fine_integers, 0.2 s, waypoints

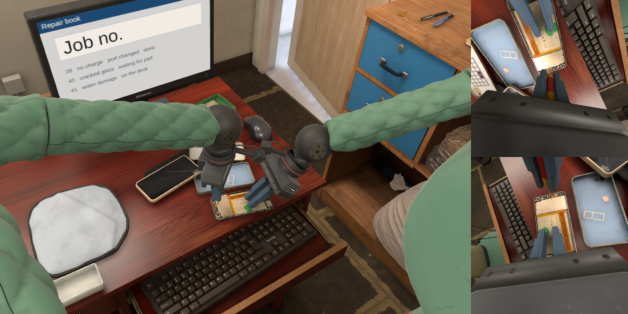R 607 -193 21, 17 66 -73, 97 -25 0, 13. L 642 -118 57, 1 1 -100, -68 73 0, 13. Base. Camera 95 211 824, 58 -40 -71, -53 -85 4
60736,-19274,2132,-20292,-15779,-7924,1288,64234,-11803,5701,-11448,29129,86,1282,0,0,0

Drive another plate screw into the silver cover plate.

60686,-19242,1579,-20356,-15798,-7808,1300,64413,-11776,5921,-11451,29129,85,0,-7,2,2
